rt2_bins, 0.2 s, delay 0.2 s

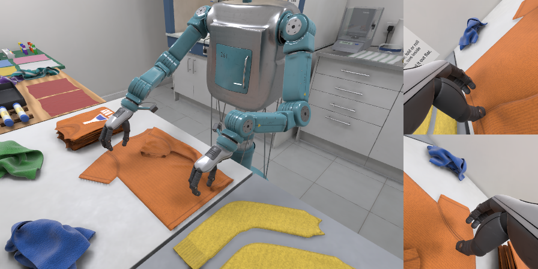R 686 -61 876, 20 2 -98, 98 8 20, 40, tips 15 19 125, 22 75 125, 4 75 125. L 589 288 852, 16 -1 -99, -99 0 -16, 41, tips 15 -19 125, 21 -75 126, 4 -74 126. Base. Camera 941 654 1364, -58 -61 -54, -72 69 0

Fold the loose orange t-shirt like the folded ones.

0 128 128 128 128 128 128 147 128 128 128 128 128 128 128 128 128 134 128 130 129 126 128 148 128 128 128 128 128 128 128 128 128 128 128 128
